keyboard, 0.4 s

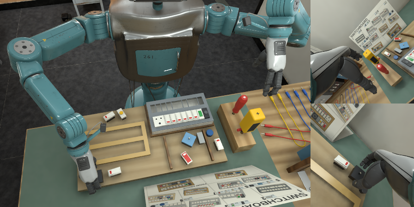R -205 789 181, 0 100 0, 25 0 -97, 54, tips 15 12 124, 21 81 125, 4 81 126. L 348 575 445, 0 100 0, -9 0 100, 96, tips 15 12 123, 21 -106 124, 4 -106 125. Camera 854, 0 86 52, 100 0 0

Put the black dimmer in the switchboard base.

R> f7 x15 thumb 0 6 0 index 0 -7 0 middle 0 -7 0
